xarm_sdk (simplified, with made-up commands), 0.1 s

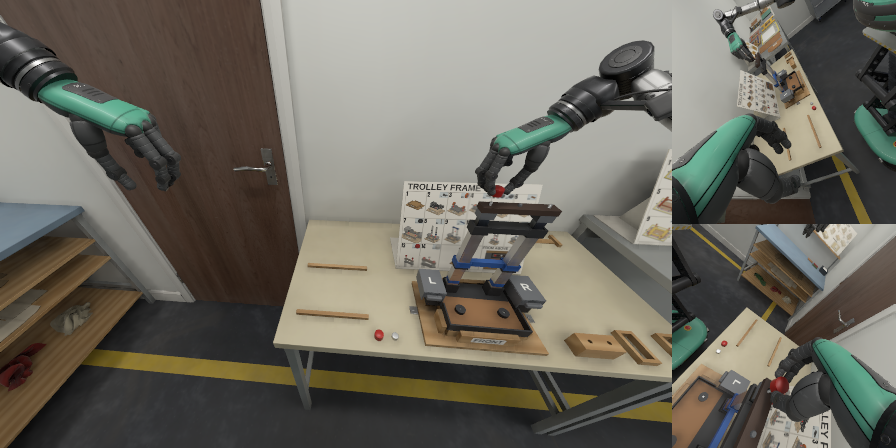R 549 -287 1147, 1 0 -100, 1 100 0, 17, tips 16 31 124, 23 63 125, 7 64 125, -10 43 56, -22 42 51. L 408 335 1211, 0 0 -100, -17 99 0, 38, tips 15 -20 125, 24 -73 125, 7 -74 126, -10 -40 66, -21 -39 60. Base. Head 5 35. Camera 117 8 1375, 78 7 -62, 9 -100 -1
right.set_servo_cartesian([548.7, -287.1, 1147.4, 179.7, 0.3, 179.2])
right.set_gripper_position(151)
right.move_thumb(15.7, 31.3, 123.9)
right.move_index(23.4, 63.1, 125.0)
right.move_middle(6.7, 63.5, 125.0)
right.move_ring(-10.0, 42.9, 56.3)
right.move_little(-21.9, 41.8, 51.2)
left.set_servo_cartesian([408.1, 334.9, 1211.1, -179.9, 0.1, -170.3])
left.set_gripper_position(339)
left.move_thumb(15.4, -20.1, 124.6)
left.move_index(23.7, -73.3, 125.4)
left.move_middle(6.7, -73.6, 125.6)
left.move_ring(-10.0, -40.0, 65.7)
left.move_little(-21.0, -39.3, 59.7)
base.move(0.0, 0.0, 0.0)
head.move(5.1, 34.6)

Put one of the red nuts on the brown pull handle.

right.set_servo_cartesian([548.9, -288.2, 1142.0, 180.0, 0.0, 179.6])
right.set_gripper_position(16)
right.move_thumb(16.4, 42.9, 120.8)
right.move_index(22.6, 58.9, 124.0)
right.move_middle(6.3, 57.4, 123.0)
right.move_ring(-10.2, 43.1, 56.1)
right.move_little(-21.4, 41.1, 51.5)
left.set_servo_cartesian([408.1, 334.8, 1211.1, -179.9, 0.1, -170.3])
left.move_thumb(15.5, -19.5, 124.6)
left.move_ring(-10.1, -40.3, 65.0)
left.move_little(-20.8, -39.3, 59.8)
base.move(0.1, 0.2, 0.0)
